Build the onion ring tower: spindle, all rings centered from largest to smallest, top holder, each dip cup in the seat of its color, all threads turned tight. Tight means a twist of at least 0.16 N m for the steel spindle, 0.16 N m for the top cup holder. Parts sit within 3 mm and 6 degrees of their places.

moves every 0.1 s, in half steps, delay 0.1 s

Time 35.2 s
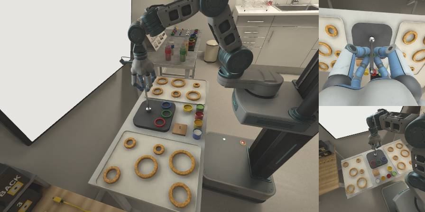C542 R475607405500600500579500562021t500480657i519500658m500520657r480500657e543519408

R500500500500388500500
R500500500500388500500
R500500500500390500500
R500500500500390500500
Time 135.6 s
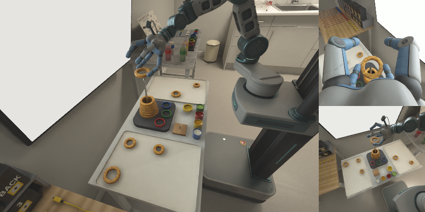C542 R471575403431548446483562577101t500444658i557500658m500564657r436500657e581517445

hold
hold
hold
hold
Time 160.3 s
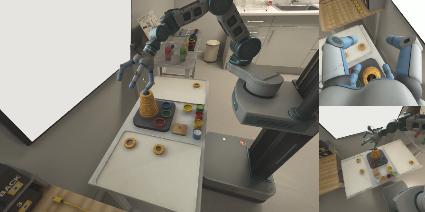C542 R461594391451569446481551584107t500437658i562500657m500563658r438500658e560525439

R459524430526480480500t500503500i495500500m500496500r504500500
R465546430526480480500t500501500i498500500m500498500r502500500
R473564433528482480500t500503500i496500500m500496500r504500500e417554428
R481574436529482483500t500502500i497500500m500498500r502500500
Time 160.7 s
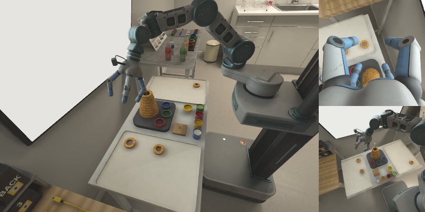C542 R454601377470584455475538589100t500440658i558500657m500559658r441500658e542531426

R487580440529482483500t500503500i495500500m500496500r504500500
R494584445531480485500t500501500i498500500m500498500r502500500
R497586448531480485500t500503500i496500500m500495500r505500500
R500586453530482487500t500501500i498500500m500498500r502500500
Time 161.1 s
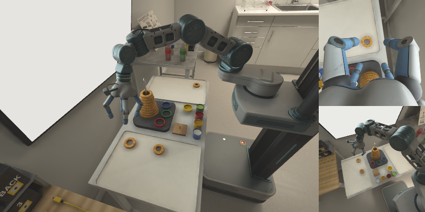C542 R452618365486595472466522591094t500443658i555500657m500556658r444500658e527543410

R499588455532482488500t500503500i495500500m500496500r504500500
R502584458531482490500t500501500i499500500m500498500r502500500e477576411
R503574463528484493500t500503499i496500499m500495499r505500499e485574416
R502554475520488497500t500504500i499500500m500498500r502500500
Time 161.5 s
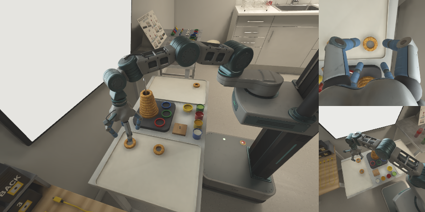C542 R453636356498600491455507589088t500445658i551500657m500553658r448500658e520557391

R502536484513492498500t500503500i496500500m500496500r504500500
R500518494508498501500t500502500i501500500m500499500r500500501
Rt500501500i501500500m500501500r499500500
R499500502502500501500m500501500
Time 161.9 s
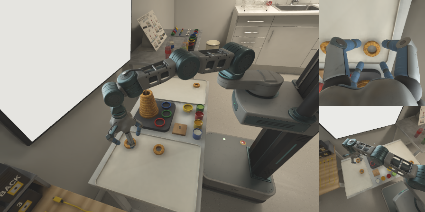C542 R453643353500600500451500587081t500449657i549500657m500549657r451500658e519566381

hold
hold
hold
R500510500
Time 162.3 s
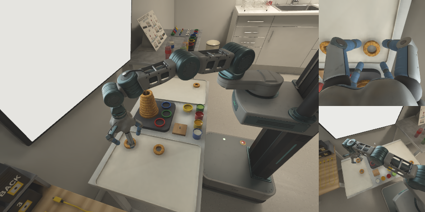C542 R453643354500600500451500587082t500450657i550500657m500550657r449500657e519566381

R500522500
R500534500
R499538502
R500534500
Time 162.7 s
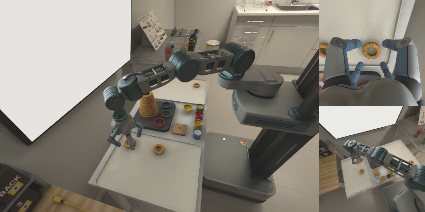C542 R453648354500600500451500587082t500450657i550500657m500550657r449500657e518568380

R500522500
R500512500
hold
hold
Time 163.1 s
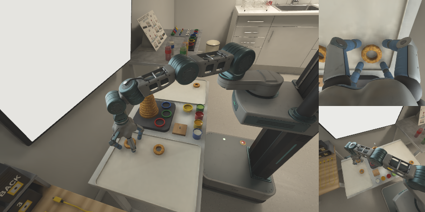C542 R453652354500600500451500587082t500450657i550500657m500550657r449500657e518571380

Rt500506500i495500500m500494500r506500500
Rt500512500i489500500m500488500r512500500
Rt500512500i488500500m500488500r512500500
Rt500512500i489500500m500488500r512500500
Rt500510500i489500500m500489500r512500500
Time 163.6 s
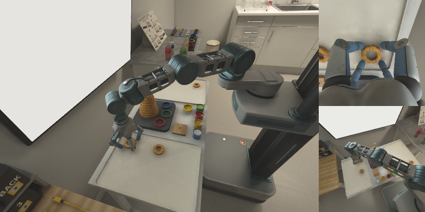C542 R453652354500600500451500587062t500460657i541500657m500541657r459500658e518571380

Rt500502499i498500499m500496499r503500499
Rt500504498i494500498m500492497r507500497
Rt500507497i489500496m500487495r512500495
Rt500507497
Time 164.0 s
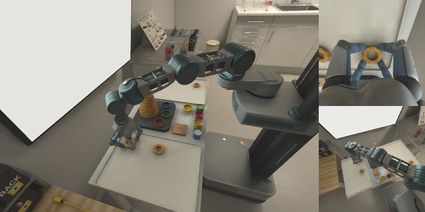C542 R453652354500600500451500587054t500464657i537500657m500537658r464500657e518570380

hold
Ri490500497r510500497
hold
hold
R500482500
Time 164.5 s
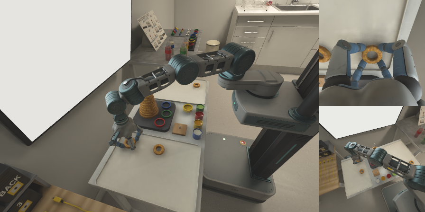C542 R453652354500600500451500587053t500464657i536500657m500537658r464500657e518571380

R499460502
R506436508500498500500e509464516
R510420519500494500500e514452526
R519410535500490500500e520438539
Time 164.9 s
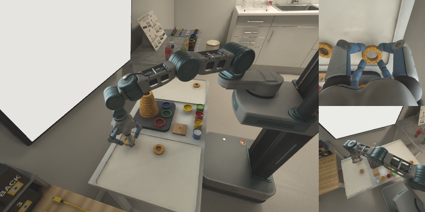C542 R453645354500600500450500587053t500464657i536500657m500537658r464500657e519566381

R524408547500488500500e526432547
R528408552501486498500e531434551
R529410555499486497500e530438553
R529410555499486497500e531440549
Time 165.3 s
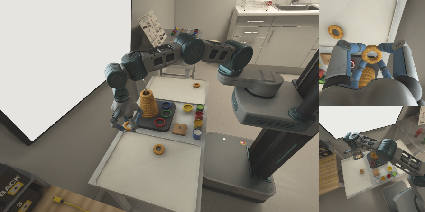C542 R458626363499600500443499582053t500464657i536500657m500537658r464500657e524553391

R529410555501484498500e533448544
R529408555501484498500
R531412556501486498500
R530414558501486498500
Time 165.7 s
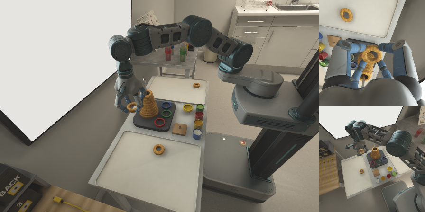C542 R464607374499600500435499576053t500464657i536500657m500537658r464500657e531541401

R530414559501484498500
R531422568501484498500
R529438578501484498500e535456540
R523464583501484498500e530464541
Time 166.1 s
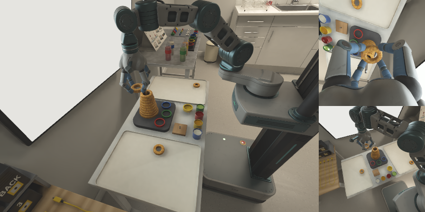C542 R470589387499600500427500568053t500464657i536500657m500537658r464500657e539531409

R517486578501486498500e523478542
R509504563501490498500e515492535
R506508543500494500500e509496522
R502508518e503500510
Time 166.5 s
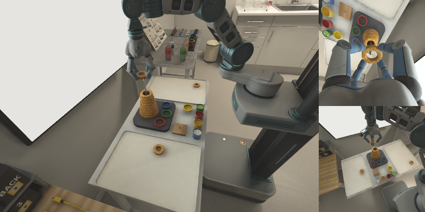C542 R474585403500600500420500561053t500464657i536500657m500537658r464500657e544525418

Re499500502
hold
hold
R503512499
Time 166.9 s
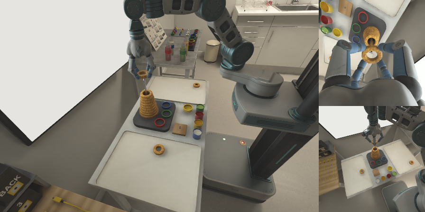C542 R474586405500600500420500559053t500464657i536500657m500537658r464500657e545525419

R503528499
R502548501
R500562500
R499574502
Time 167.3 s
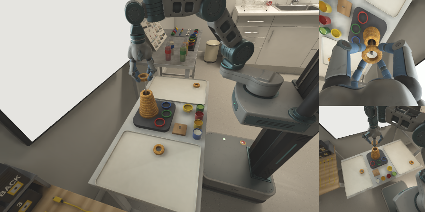C542 R475591405500600500420500559053t500464657i536500657m500537658r464500657e545526420

R500574500
R500564500500500500500
R502548501e494518504
R502534501
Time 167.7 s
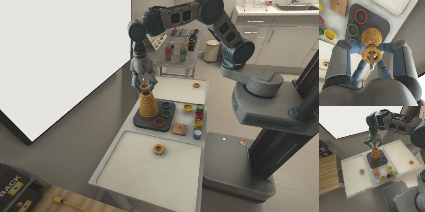C542 R474606405500600500420500560053t500464657i536500657m500537658r464500657e544529420

R501522503
R500510500t500506499m500487495
hold
hold
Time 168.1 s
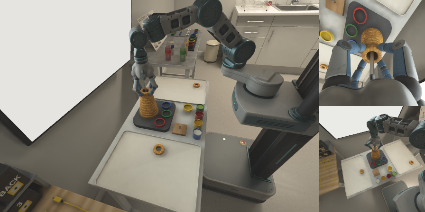C542 R475612405500600500420500560053t500464657i536500657m500536657r464500657e543531420

Rt500504499i492500498m500491497r508500498
R500500500t500502499i497500499m500497499r503500499
Rt500499500i501500500m500501500r499500500
Rt500497500i503500500m500503500r497500500
Rt500495500i505500500m500505500r495500500
Rt500490500i510500500m500510500r490500500
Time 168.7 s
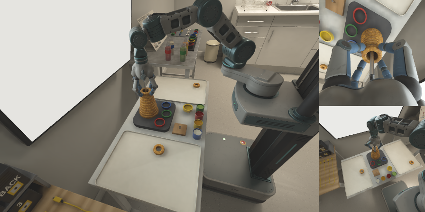C542 R475612405500600500420500560057t500462657i538500657m500538657r462500657e543531421

Rt500492500i508500500m500507500r492500500
Rt500496500
Rt500499500i501500500
hold
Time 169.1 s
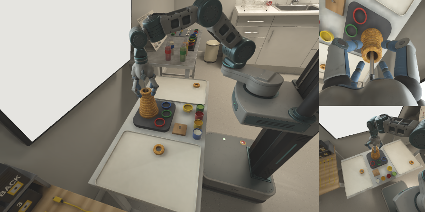C542 R475611405500600500420500560074t500453657i547500657m500547657r453500658e543531420

hold
R500482500
R500460500
R500434500
R501418498
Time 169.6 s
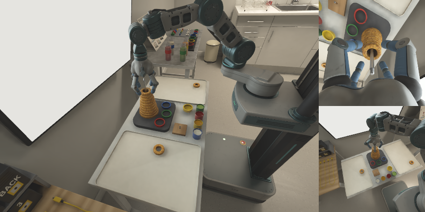C542 R475606405500600500420500560075t500453657i547500657m500547657r453500658e544530420

R502412494
R502418488501498498500
R505438468501492498500
R509464444500488500500
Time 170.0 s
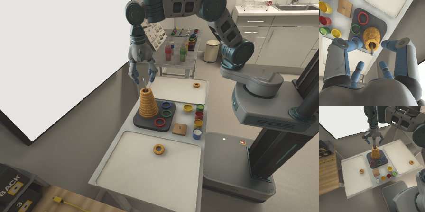C542 R475588403500600500419500559075t500453657i547500657m500547657r453500658e546526419

R515498423500484500500
R520526414501480498500
R520552414501476498500
R518568419500476500500e500520470
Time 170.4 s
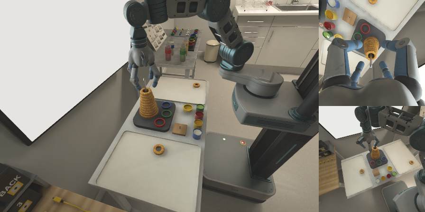C542 R478590387500600500412500548075t500453657i547500657m500547657r453500658e546525412

R518578426499478502500e499524472
R518582432500478500500e496520469
R518584432500478500500e490520462
R518584432498478499500e489522464
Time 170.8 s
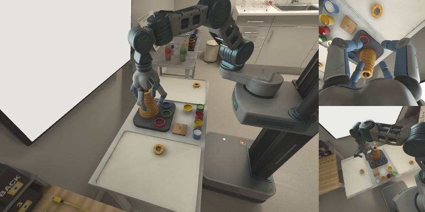C542 R482606372500600501405500532075t500453657i547500657m500547657r453500658e545529405

R517584434497478501500e489530464
R517582434497478501500
R517584434500480500500
R517582436500480500500
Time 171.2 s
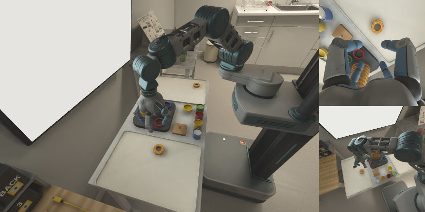C542 R486624358500600500401500517075t500453657i547500657m500547657r453500658e543535397

R515576441499480502500
R513566447497482501500
R510550459497486501500
R505534474500492500500
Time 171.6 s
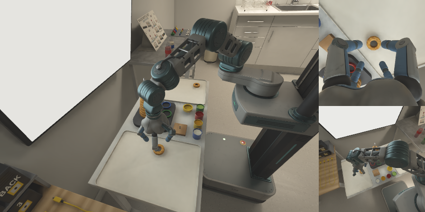C542 R489639346500600500400500503075t500453657i547500657m500547657r453500658e540542387

R504516489
hold
hold
hold
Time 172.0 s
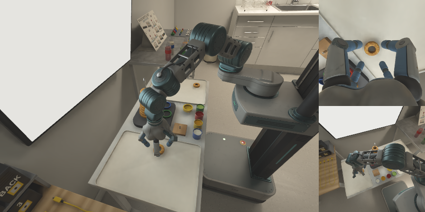C542 R489642343500600501400500501075t500453657i547500657m500547657r453500658e539545384

R500510500
R500522500
R500534500
R501538498
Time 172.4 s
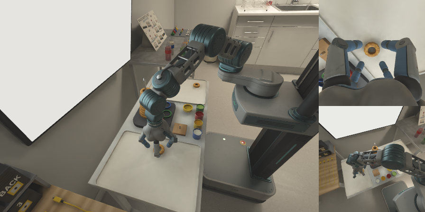C542 R489645343500600500400500501075t500453657i547500657m500547657r453500658e538546384

R501532498
R502524501
hold
R500504500
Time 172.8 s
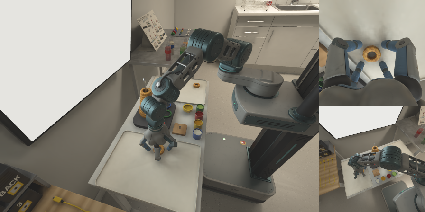C542 R489652343500600501400500501075t500453657i547500657m500547657r453500658e537549382

R500500500
Rt500506500i494500500m500494500r506500500
Rt500512500i488500500m500488500r512500500
Rt500512500i488500500m500488500r512500500
Rt500512500i488500500m500488500r512500500
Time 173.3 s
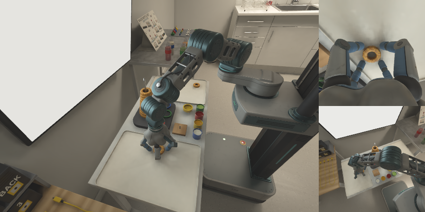C542 R489652343500600500400500501058t500462657i539500657m500539657r460500658e537549382

Rt500505500i495500500m500495500r506500500
Rt500502499i496500499m500495498r504500498
Rt500505497i492500496m500490496r509500496
Rt500507497i489500495m500488495r512500495
Rr511500496
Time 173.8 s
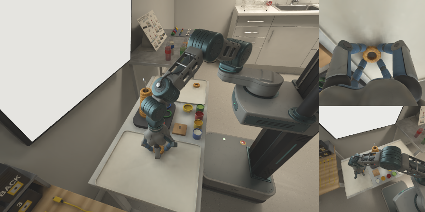C542 R489652343500600500400500501049t500466657i534500657m500534657r466500657e537549382

hold
hold
R500480500e509494510
R499458502499498502500
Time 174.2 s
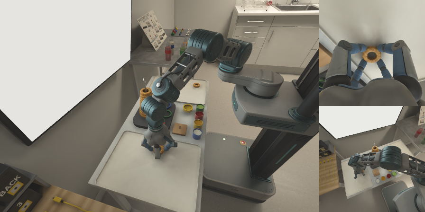C542 R489652343500600501400500501049t500466657i534500657m500534657r466500657e537549382

R495432513499496502500
R492418529500494500500
R488410547501492498500
R485408560501488498500
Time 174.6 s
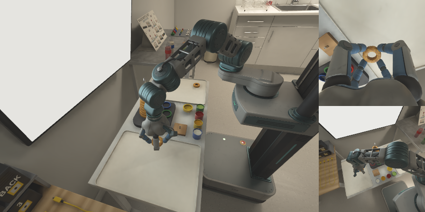C542 R488637347499600500400499498049t500466657i534500657m500534657r466500657e540543387

R482408568500486500500
R482410568500484500500
R482410568501486498500
R480410567501486498500
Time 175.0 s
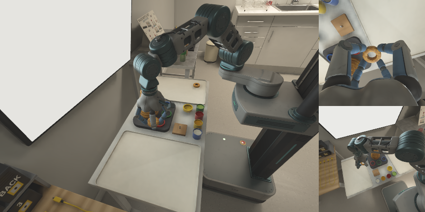C542 R485618361499600499401499487049t500466657i534500657m500534657r466500657e543533397

R480410567501486498500e505478538
R480410567503486499500e509486535
R480412567502486501500
R480416569500486500500
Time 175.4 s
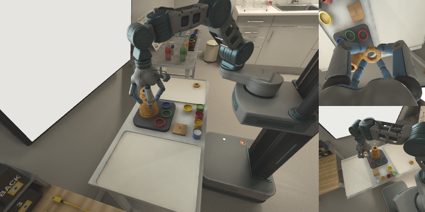C542 R481599375500600500403500477049t500466657i534500657m500534657r466500657e545528406

R478426579501484498500
R478444590501484498500
R482470593500486500500e499488533
R485492588500486500500e499490532
